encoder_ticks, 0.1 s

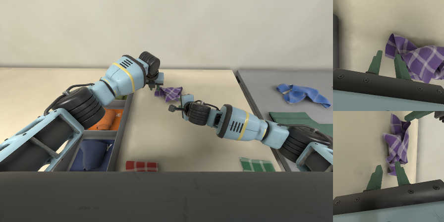R joints 74 31 -79 104 10 -61 -21, 578 -75 855, 76 22 -61, 59 14 79, 30. L joints 92 3 -70 43 54 -75 34, 686 68 859, 28 -2 -96, -9 -100 0, 30. Torso joints 448. Base. Head 0 54. Camera 163 0 1352, 59 0 -81, 0 -100 0
2892,2406,1151,3234,2163,1353,1808,30,3096,2077,1254,2540,2658,1200,2431,30,448,0,0,2048,2048,2661

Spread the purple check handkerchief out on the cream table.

2887,2396,1149,3210,2132,1380,1809,30,3096,2054,1256,2508,2632,1194,2518,30,448,0,0,2048,2048,2661
